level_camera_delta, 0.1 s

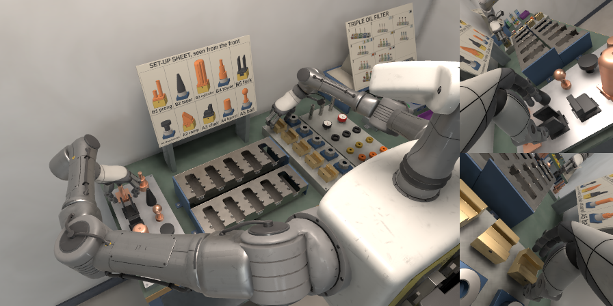R 206 915 1083, -14 96 24, -86 0 -50, 62, tips 12 12 134, 26 90 135, 6 90 135, -11 43 71. L -351 884 668, 0 100 0, -86 0 -50, 48, tips 13 -19 134, 26 -83 135, 6 -83 135, -11 -43 72. Base. Camera 975, 0 71 70, 100 0 0

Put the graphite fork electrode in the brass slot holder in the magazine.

R500512500500500500499t500500500i500499500m500499500r500500500 L500500500t500500500i500500500m500500500r500500500 B500500500
